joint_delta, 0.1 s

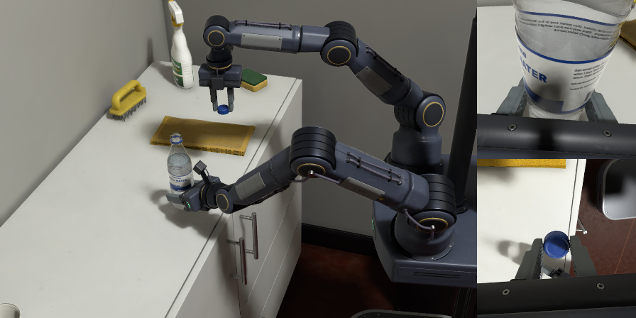R joints -32 54 -41 37 13 98 -82, 602 -93 236, 0 1 -100, -100 2 0, 33. L joints 2 53 4 87 128 24 14, 705 72 62, 77 -51 -38, -55 -84 0, 62. Torso joints 588. Camera 271 1409 1192, 16 -79 -60, -99 -16 -5

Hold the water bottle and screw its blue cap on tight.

R516471516463476555395495 L438498479541572521451496
